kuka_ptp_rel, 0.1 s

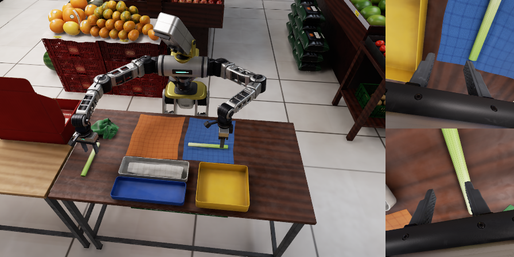R joints 93 46 -95 46 -87 86 -173, 571 -443 91, 6 0 -100, -13 -99 -1, 50. L joints 105 43 -100 84 -80 91 -51, 510 242 151, 1 0 -100, -100 2 -1, 50. Torso joints 339. Base. Camera 1395 153 1159, -69 -5 -72, -7 100 0

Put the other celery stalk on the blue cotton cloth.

R: PTP_REL {A1 -0.57, A2 0.23, A3 -0.08, A4 -0.50, A5 0.03, A6 -0.33, A7 0.25}
